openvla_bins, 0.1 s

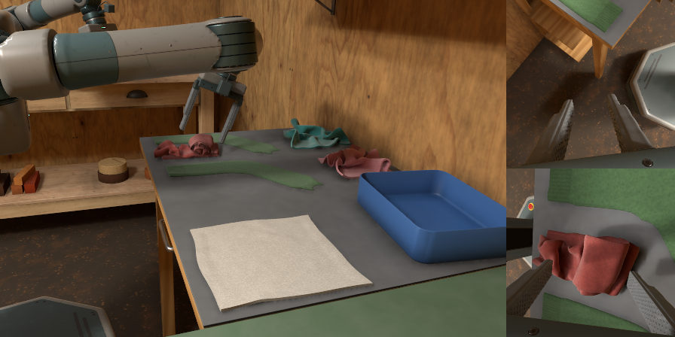R -142 -104 1226, -39 90 22, 87 28 40, 109. L -455 -305 1426, 28 94 20, -42 31 -86, 48. Base. Camera 1203, 3 -94 -35

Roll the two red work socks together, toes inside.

125 129 128 127 127 130 199 128 128 128 128 128 128 96 128 128 128
